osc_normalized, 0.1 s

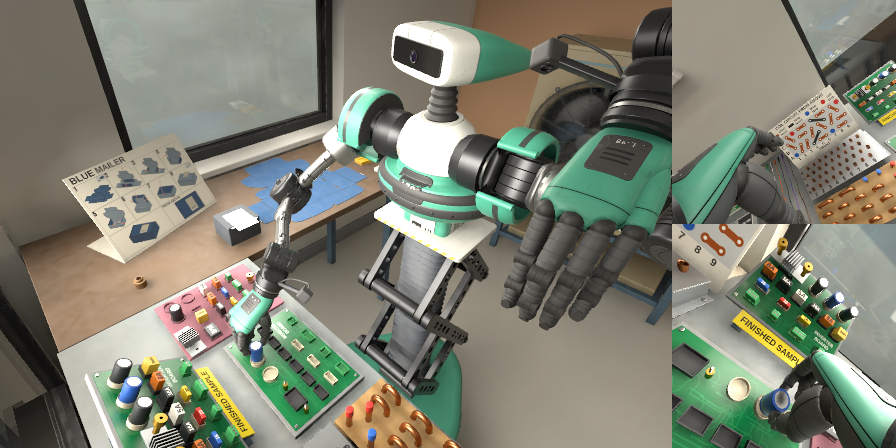R 533 -76 61, 1 0 -100, 100 1 1, 15, tips 15 25 125, 15 65 126, 7 44 69, -10 41 61, -21 39 56. L 439 388 539, 0 0 -100, -100 0 0, 96, tips 15 12 123, 21 -106 124, 4 -106 125, -13 -107 122, -28 -104 102. Base. Camera 775 449 783, -56 -60 -57, -73 69 0

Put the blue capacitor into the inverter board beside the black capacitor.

[0.002, -0.001, -0.013, 0.003, 0.006, 0.000, 1.00, 0.000, 0.000, 0.000, 0.000, 0.000, 0.000, 0.000, 0.000, 0.000, 0.000, 0.000, 0.000, 0.000, 0.000, 0.000, 0.000, 0.000, 0.000, 0.000, 0.000, 0.000, -1.00, 0.000, 0.000, 0.000, 0.000, 0.000, 0.000, 0.000, 0.000, 0.000, 0.000, 0.000, 0.000, 0.000, 0.000, 0.000, 0.000, 0.000, 0.000]
